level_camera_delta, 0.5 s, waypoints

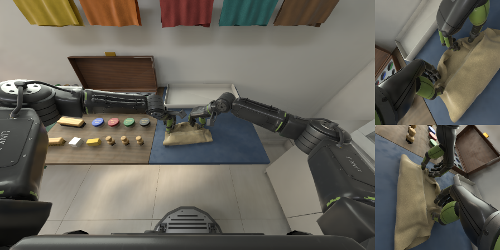R 47 503 435, -1 100 6, -89 -4 46, 24, tips 15 27 124, 21 66 125, 4 66 125, -12 67 122, -28 69 109. L -87 506 413, -5 98 -17, -26 -17 -95, 21, tips 15 -29 124, 21 -64 125, 4 -65 125, -13 -65 122, -28 -67 109. Base. Head 0 49. Camera 1324, 0 75 66, 100 0 0

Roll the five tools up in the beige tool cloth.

R500502500500500500491t501507499i500496500m500499500r500494500l500494500 L500502500500500500491t501493498i500503499m500502499r500506500l500506500
